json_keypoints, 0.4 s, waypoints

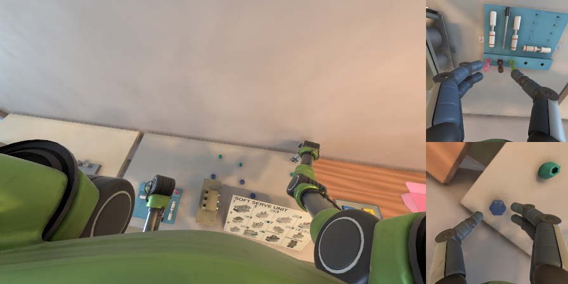R 609 -505 53, 0 0 -100, -77 64 0, 48, tips 0 -33 146, 12 32 146, -12 32 147. L 199 295 188, 0 0 -100, 0 100 0, 48, tips 0 33 145, 12 -32 146, -12 -32 147. Base. Camera 99 10 972, 50 8 -86, 16 -99 0
{"right": {"points": [608.7, -504.2, 173.0, 635.0, -526.4, 53.1, 582.5, -482.8, 52.9], "thumb": [0.0, -33.4, 145.5], "index": [11.5, 31.7, 146.2], "middle": [-11.5, 32.3, 146.7]}, "left": {"points": [198.5, 294.8, 308.1, 198.6, 328.7, 188.1, 198.7, 260.4, 188.2], "thumb": [0.0, 33.3, 145.2], "index": [11.5, -31.9, 146.5], "middle": [-11.5, -32.1, 146.6]}, "base": [0.0, 0.0, 0.000]}

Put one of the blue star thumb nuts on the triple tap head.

{"right": {"points": [608.2, -503.0, 166.7, 631.2, -528.5, 46.7, 584.8, -478.2, 46.6], "thumb": [0.0, -33.6, 145.6], "index": [11.5, 32.0, 146.3], "middle": [-11.5, 32.2, 147.0]}, "left": {"points": [198.7, 294.6, 308.2, 198.9, 328.5, 188.1, 198.9, 260.2, 188.2], "thumb": [0.0, 32.9, 145.2], "index": [11.5, -32.1, 146.4], "middle": [-11.5, -32.2, 146.5]}}
